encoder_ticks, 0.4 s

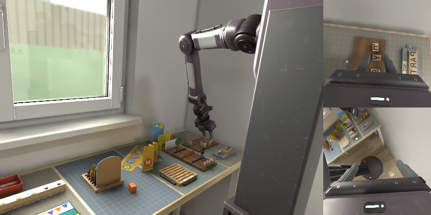R joints -13 129 26 132 -28 42 -72, 373 -113 470, 0 54 -84, 93 -31 -19, 110. L joints 51 89 -118 88 10 -4 -82, 352 570 65, 54 8 -83, 15 -99 0, 39. Torso joints 867. Base. Camera -612 -185 486, 60 76 -23, 79 -60 9
1905,3514,2340,3554,1726,2522,1232,110,2629,3056,707,3045,2162,2004,1116,39,867,0,0,2048

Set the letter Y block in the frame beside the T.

1905,3513,2340,3554,1726,2522,1233,110,2620,3047,701,3035,2187,2005,1120,39,867,0,0,2048
